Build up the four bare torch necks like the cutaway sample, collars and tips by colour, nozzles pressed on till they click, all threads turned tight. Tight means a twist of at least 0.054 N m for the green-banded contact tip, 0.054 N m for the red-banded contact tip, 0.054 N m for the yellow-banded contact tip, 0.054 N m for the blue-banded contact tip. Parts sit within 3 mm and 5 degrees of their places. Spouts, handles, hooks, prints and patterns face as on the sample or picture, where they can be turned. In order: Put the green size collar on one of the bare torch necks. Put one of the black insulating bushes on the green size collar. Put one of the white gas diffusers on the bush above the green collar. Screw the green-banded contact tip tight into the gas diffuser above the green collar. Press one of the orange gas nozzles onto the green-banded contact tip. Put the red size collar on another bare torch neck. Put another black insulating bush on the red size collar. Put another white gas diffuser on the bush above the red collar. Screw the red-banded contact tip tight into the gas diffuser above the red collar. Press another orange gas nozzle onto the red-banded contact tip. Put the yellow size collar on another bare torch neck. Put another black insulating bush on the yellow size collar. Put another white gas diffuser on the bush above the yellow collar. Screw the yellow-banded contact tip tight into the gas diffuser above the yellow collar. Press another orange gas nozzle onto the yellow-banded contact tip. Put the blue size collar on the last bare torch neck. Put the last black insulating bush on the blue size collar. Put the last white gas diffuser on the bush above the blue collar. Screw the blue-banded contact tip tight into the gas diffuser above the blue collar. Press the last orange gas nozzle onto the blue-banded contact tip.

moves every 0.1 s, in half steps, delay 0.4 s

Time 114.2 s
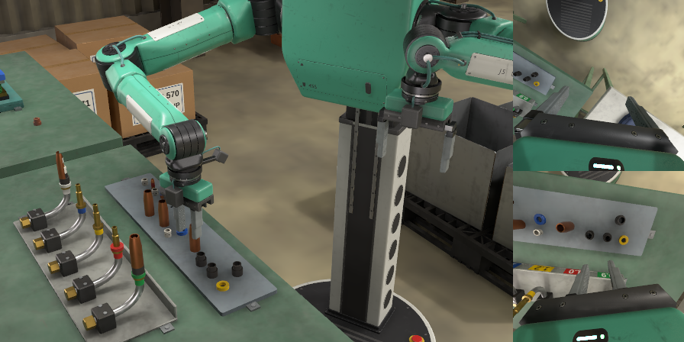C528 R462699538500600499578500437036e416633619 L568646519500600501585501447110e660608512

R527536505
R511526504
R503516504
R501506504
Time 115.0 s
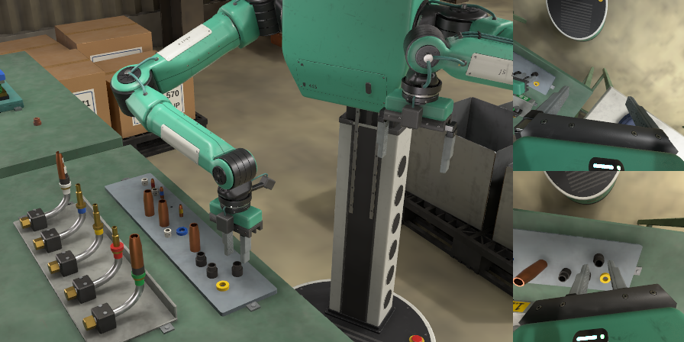C528 R484716540500600500578499437036e425644611 L568646519500600501585501447110e660608512

hold
R498506500
R498514500
R500524500
R500530500
R498530502
R498526502
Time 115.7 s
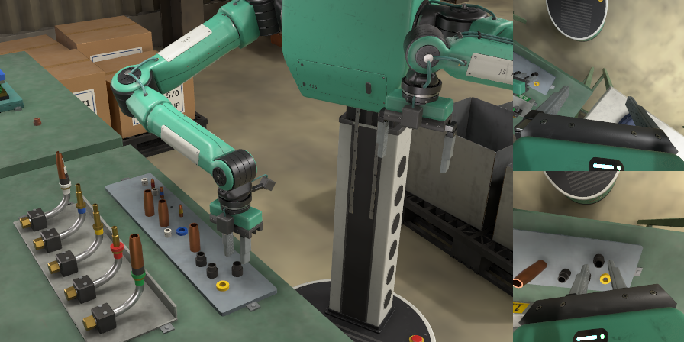C528 R484716540500600499578499437036e425644611 L568646519500600501585501447110e660608512

R498518502498500500500
R500510502
hold
hold
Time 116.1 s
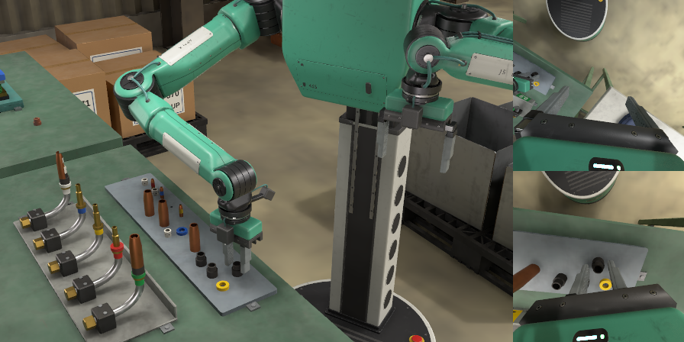C528 R484722540500600500578499437036e427647611 L568646519500600501585501447110e660608512

R498498502
hold
hold
hold
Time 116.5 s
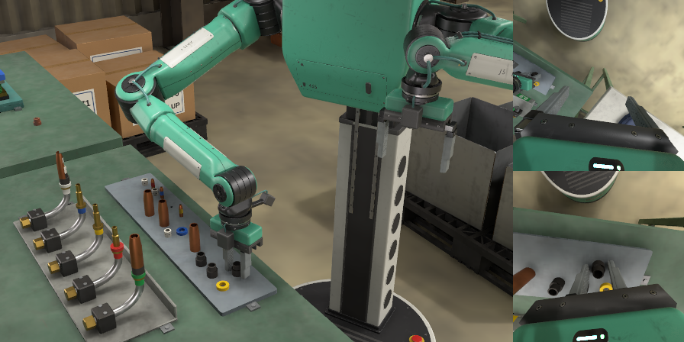C528 R484725540500600499578499437036e427648611 L568646519500600501585501447110e660608512

R500498502500500500464
hold
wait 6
R498494502
R498484502
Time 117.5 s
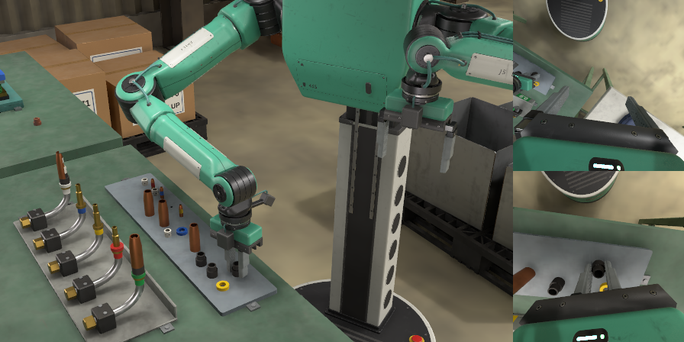C528 R484725540500600499578499437024e427648611 L568646519500600501585501447110e660608512

R492466501
R482446501
R461432499
R438428497
R422430493
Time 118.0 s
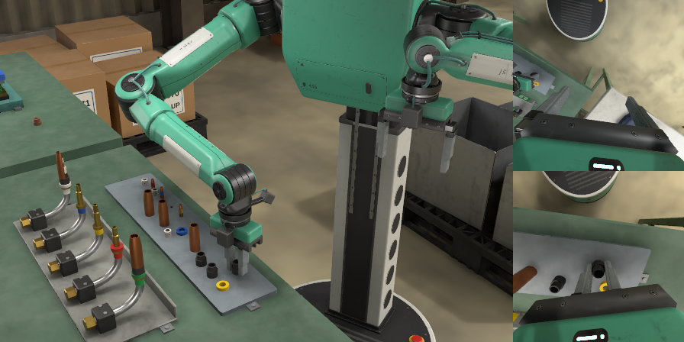C528 R484723540500600499578499437023e427648611 L568646519500600501585501447110e660608512

R411440493
R407446492500500502500
R405450492
R405450490
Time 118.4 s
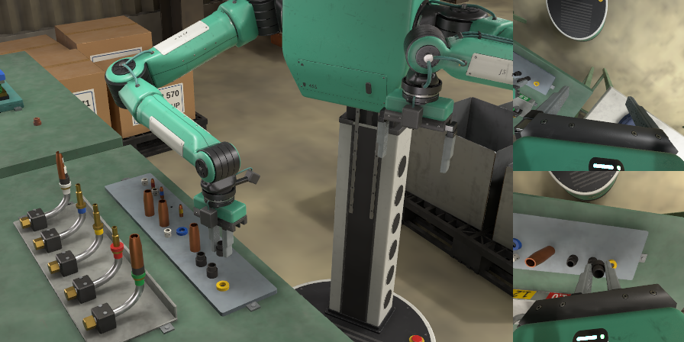C528 R474709538500600499578499437023e422640614 L568646519500600501585501447110e660608512

R405452490
R405452490
R405454492
R413460493
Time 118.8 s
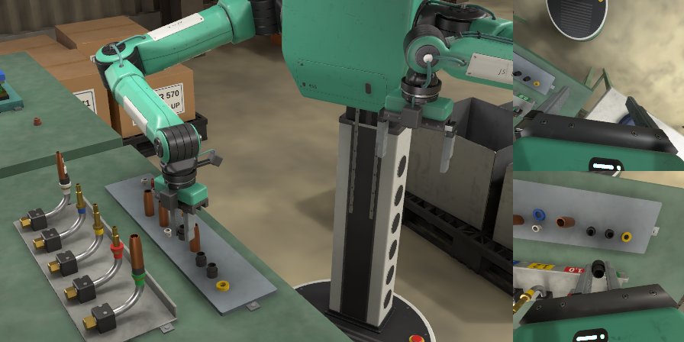C528 R454698536500600499578500437023e415632620 L568646519500600501585501447110e660608512

R424472495
R440484494
R459500497
R475510498
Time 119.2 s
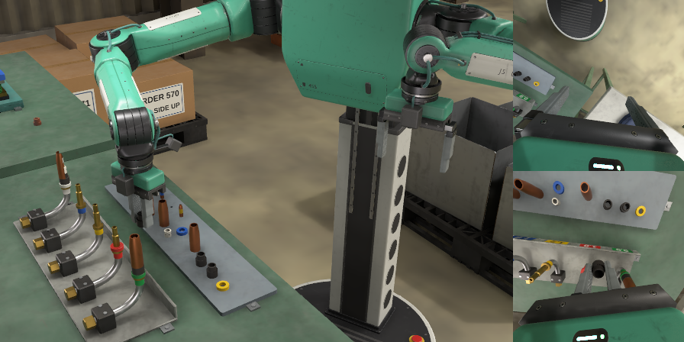C528 R433688534500600499578500437023e412626625 L568646519500600501585501447110e660608512

R490512502
R498508502
hold
hold
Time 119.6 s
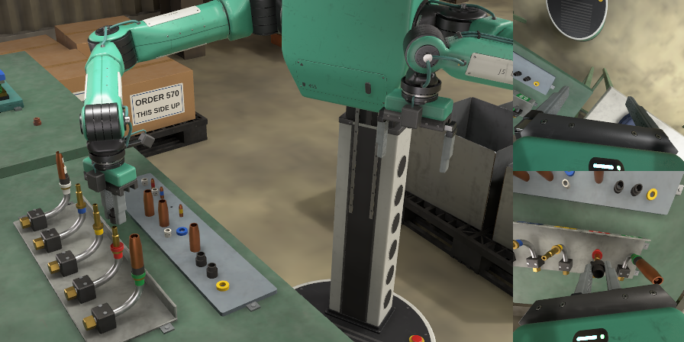C528 R422686533500600499578500437023e411624626 L568646519500600501585501447110e660608512

hold
hold
hold
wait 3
R503500504
